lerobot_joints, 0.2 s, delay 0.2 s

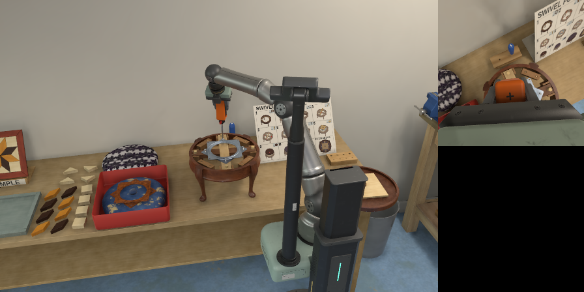R joints -22 26 22 63 -32 82 67, 578 282 372, 39 -17 -91, -41 -91 0, 42. Torso joints 409. Base. Camera -1092 526 1224, 84 -11 -53, -16 -99 -5
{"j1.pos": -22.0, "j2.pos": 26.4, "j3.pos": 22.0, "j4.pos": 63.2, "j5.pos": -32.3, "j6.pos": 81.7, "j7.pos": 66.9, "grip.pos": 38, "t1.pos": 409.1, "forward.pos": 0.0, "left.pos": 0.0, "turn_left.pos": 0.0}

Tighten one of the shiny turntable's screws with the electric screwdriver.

{"j1.pos": -21.8, "j2.pos": 26.9, "j3.pos": 21.9, "j4.pos": 64.2, "j5.pos": -32.2, "j6.pos": 80.8, "j7.pos": 67.2, "grip.pos": 29, "t1.pos": 408.4, "forward.pos": 0.0, "left.pos": 0.1, "turn_left.pos": 0.0}
